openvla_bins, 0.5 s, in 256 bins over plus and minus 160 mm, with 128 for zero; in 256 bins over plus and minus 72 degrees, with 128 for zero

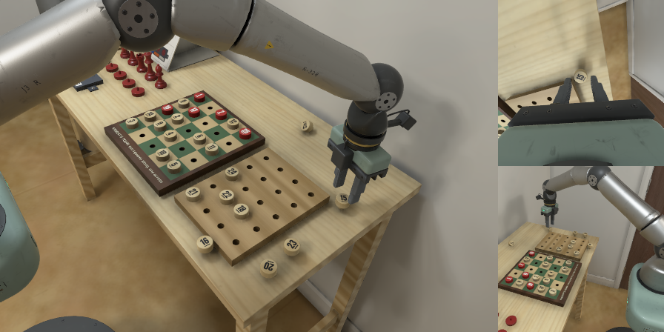R 189 45 748, -4 74 68, 45 62 -65, 37. Camera 588, 4 -73 -68

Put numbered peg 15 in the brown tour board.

128 139 138 128 128 128 86
